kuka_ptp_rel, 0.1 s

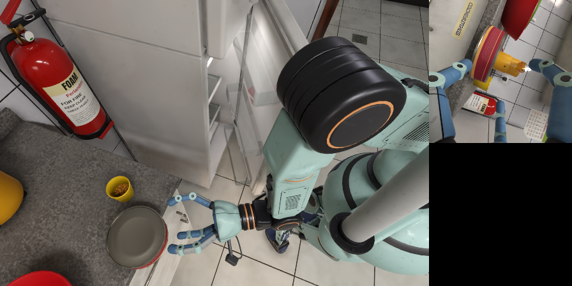R joints -81 55 132 7 -94 1, 79 559 943, 27 96 -8, 14 5 99, 100, tips 0 -58 146, 50 29 147, -51 29 147. Torso joints 288. Camera -58 523 1510, 47 -21 -86, -41 -91 0

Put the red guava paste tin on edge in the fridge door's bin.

PTP_REL {A1 -0.20, A2 2.28, A3 -1.52, A4 0.60, A5 -1.96, A6 -1.79}
GRIP(100.4)
